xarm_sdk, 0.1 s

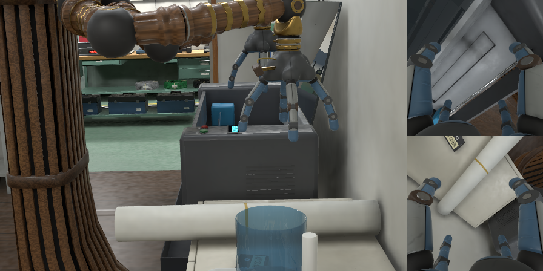R 640 -504 1080, -1 -1 -100, -1 100 -1, 195, tips 0 -110 179, 109 0 179, 0 109 179, -109 0 179. L 611 104 1097, 0 0 -100, -1 -100 0, 195, tips 0 110 179, 110 0 179, 0 -110 179, -110 0 179. Camera 510 -1923 1383, -5 97 -22, 100 5 -3
right.set_servo_cartesian([639.7, -504.2, 1080.2, -179.7, -0.3, -179.2])
right.set_gripper_position(850)
right.move_thumb(0.0, -109.6, 178.9)
right.move_index(109.4, 0.0, 179.0)
right.move_middle(0.0, 109.4, 179.0)
right.move_ring(-109.4, 0.0, 179.0)
left.set_servo_cartesian([611.1, 103.9, 1097.5, 179.8, -0.1, -0.4])
left.set_gripper_position(850)
left.move_thumb(0.0, 109.7, 178.9)
left.move_index(109.8, 0.0, 178.8)
left.move_middle(0.0, -109.8, 178.8)
left.move_ring(-109.8, 0.0, 178.8)

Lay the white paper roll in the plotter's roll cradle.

right.set_servo_cartesian([641.3, -507.1, 1079.8, -178.3, -0.8, -177.2])
left.set_servo_cartesian([596.3, 77.6, 1097.9, 178.8, -0.3, -2.4])
